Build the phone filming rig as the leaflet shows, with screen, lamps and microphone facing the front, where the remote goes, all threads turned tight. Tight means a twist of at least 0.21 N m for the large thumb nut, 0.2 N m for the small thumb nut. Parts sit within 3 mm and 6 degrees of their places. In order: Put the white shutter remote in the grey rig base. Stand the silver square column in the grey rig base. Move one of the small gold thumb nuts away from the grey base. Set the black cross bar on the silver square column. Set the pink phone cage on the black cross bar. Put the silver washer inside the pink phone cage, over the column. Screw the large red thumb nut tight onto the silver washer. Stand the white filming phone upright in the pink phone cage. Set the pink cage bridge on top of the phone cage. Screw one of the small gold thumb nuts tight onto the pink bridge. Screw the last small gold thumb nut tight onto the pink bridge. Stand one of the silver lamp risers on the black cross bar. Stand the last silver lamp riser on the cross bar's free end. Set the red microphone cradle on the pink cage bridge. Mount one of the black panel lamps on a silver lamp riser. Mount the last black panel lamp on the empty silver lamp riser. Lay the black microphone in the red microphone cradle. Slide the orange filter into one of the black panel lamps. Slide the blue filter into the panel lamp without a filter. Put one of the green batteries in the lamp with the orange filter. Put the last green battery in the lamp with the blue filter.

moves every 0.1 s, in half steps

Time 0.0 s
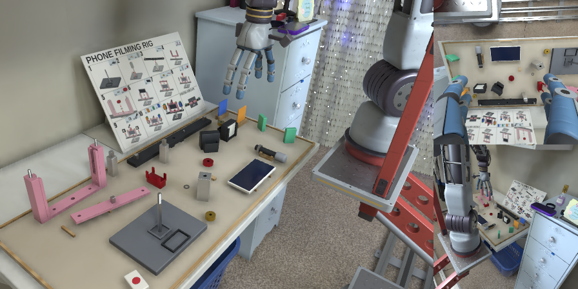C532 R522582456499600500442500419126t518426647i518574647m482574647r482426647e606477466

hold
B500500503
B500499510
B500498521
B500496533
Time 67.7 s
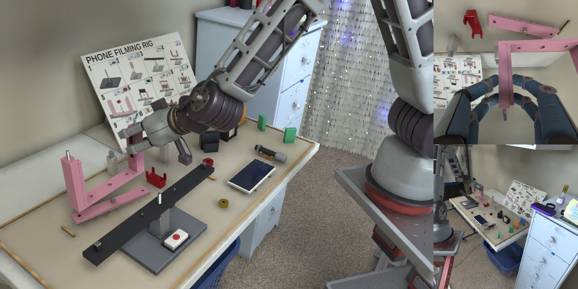C532 R457604420432557546444500417017t519484646i518516646m482517646r482484646e558495405

R606446454
R604450456498500500500
R598460457
R581476466
R556492474500500498500
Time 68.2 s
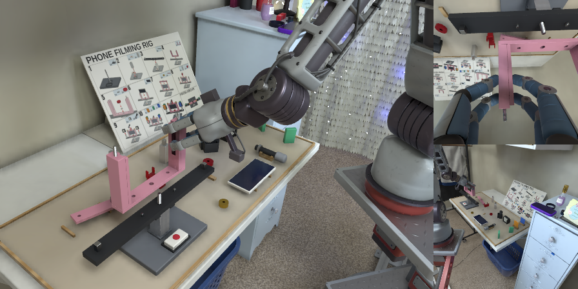C532 R483593409432557545444499417017t519484646i518516646m482517646r482484646e579484404

R533504487
R513506493
R504506498
hold
R500500500
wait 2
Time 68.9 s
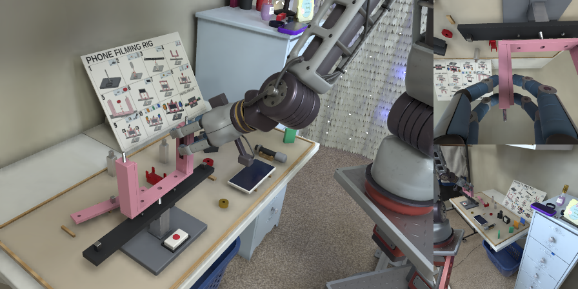C532 R486594407432558546444500417017t519484646i518516646m482517646r482484646e581484403

R500502500498498502500
R500506500496498502500
R500510502
R498516500496500502500
R498520500
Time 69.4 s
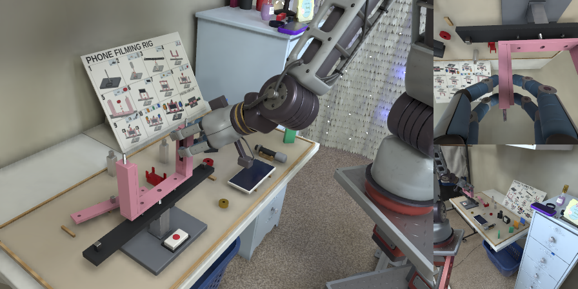C532 R486596408432558544445498417017t519484646i518516646m482517646r482484646e580484403

R500520500
R500516500
R500510500
R500506500
hold
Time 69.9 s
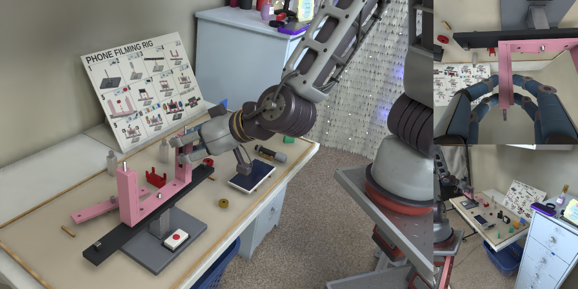C532 R486600408431558544445498417016t519484646i518516646m482517646r482484646e577485402

hold
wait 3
R502502498
R502506498
R502510500502498500500
R500510500
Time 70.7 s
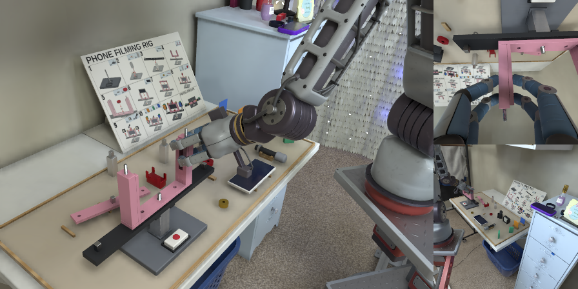C532 R486602407431558544445498416017t519484646i518516646m482517646r482484646e576486401

R500508500500500502500
R500506500
hold
hold
hold
R500502500500500498500t500513495i500481493m500482493r500518493
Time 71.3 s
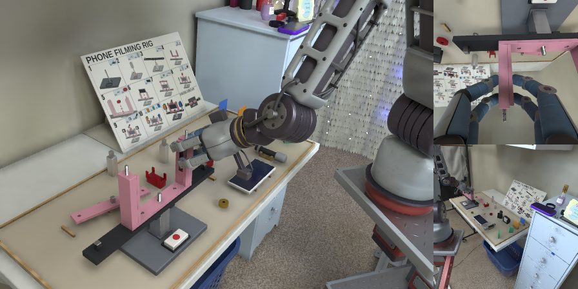C532 R486603408431558544445498416016t519484646i518516646m482517646r482484646e575487401

Rt500501500i500499500m500499500r500501500
Rt500499500i500501500m500501500r500499500
hold
Rt500500499i500500499
Rt500499500i500500499m500501500r500500499
Rt500495500i500504500m500504500r500496500
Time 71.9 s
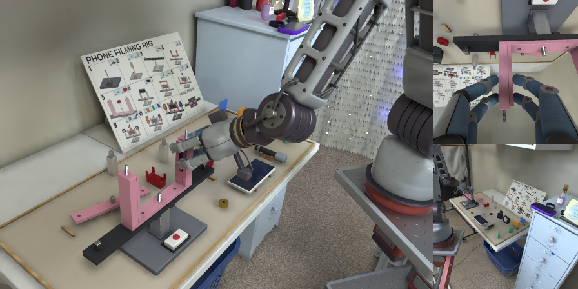C532 R486603408431558544445498416022t519481646i518519646m482519646r482482646e575487401

Rt500491500i500509500m500509500r500491500
Rt500493500
Ri500505500m500504500
Ri500501500
hold
hold
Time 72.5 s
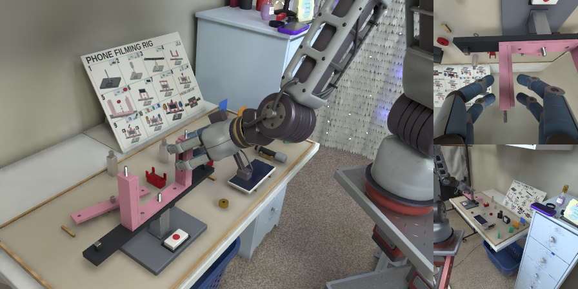C532 R486603408431558544445498416038t519473647i518527646m482527646r482473646e575487401

hold
R500494500
R500488500
R500478500
R498470500
R500464500
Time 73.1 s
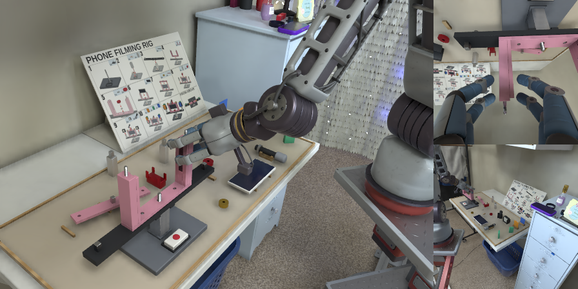C532 R486599408431558544445498416038t519473647i518527646m482527646r482473646e578485402

R500464500
R500472500
R498482500
hold
R500496500
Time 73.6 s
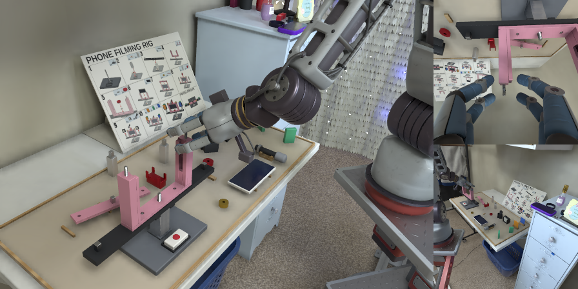C532 R486593408431558544445498416038t519473647i518527646m482527646r482473646e583483404

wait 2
Rt500498501i500502501m500502501r500498501
Rt500486504i500514504m500514504r500487504
Rt500470504i500530504m500530504r500470504
Rt500464500i500535500m500536500r500465500
Rt500471497i500533496m500533496r500467496
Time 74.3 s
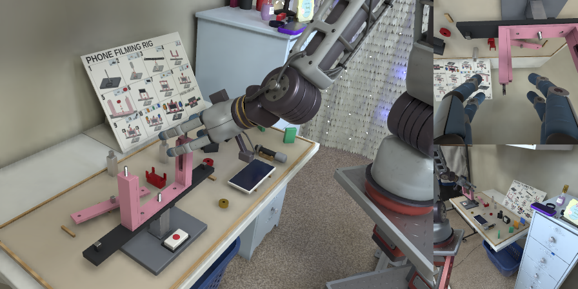C532 R486593408431558544445498416094t519444651i518554651m482554651r482446651e583483404

Rt500483496i500520496m500520496
Rt500490497
hold
hold
Rt500501500
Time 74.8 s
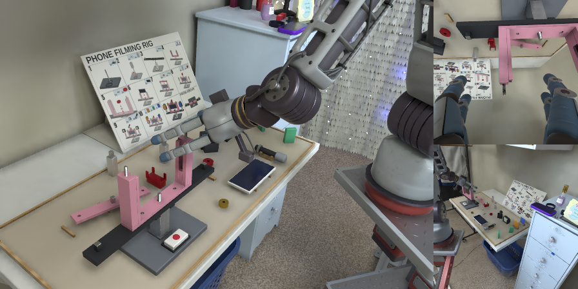C532 R486593408431558544445498416126t519425646i518574647m482574647r482426647e583483404

R500498500t500508500i500497500m500497500r500504500
R500492500498502502500t500511500i500493500m500493500r500507500
R500482502492506501500t500512500i500491500m500491500r500510500
R500474506484510503500t500510500i500490500m500490499r500510500
R497468512474518504500t500507500i500490500m500490499r500510500
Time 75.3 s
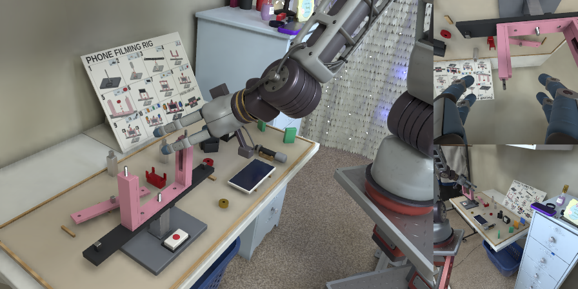C532 R486591408432559543443495418111t519438647i518565647m482565647r482436647e586482406

R497468516463526507500t500504500i500490500m500490500r500510500
R494468522455536509500t500504500i500489500m500490500r500511500
R496474524449544508500t500505500i500489500m500489500r500511500
R494478526447548508500t500507500i500489498m500489498r500511497
R496484526447550506500t500507500i500489494m500489494r500511493
